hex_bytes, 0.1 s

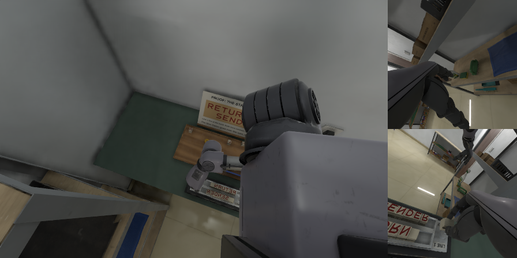R 20 855 98, -2 100 -4, -56 -5 -83, 5, tips 14 31 124, 21 59 125, 5 44 65, -12 41 57, -27 39 53. L -149 818 -324, -3 94 -34, 96 12 25, 96, tips 15 12 123, 26 -105 124, 5 -106 125, -16 -106 122, -40 -102 103. Base. Head -83 66. Camera 1751, 0 91 41, 100 0 0

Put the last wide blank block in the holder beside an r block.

8658028168047FC81AFFF800800800800800800800800800800800800800800800800800800800800800000800800800800800800800800800800800800800800800800800800800800
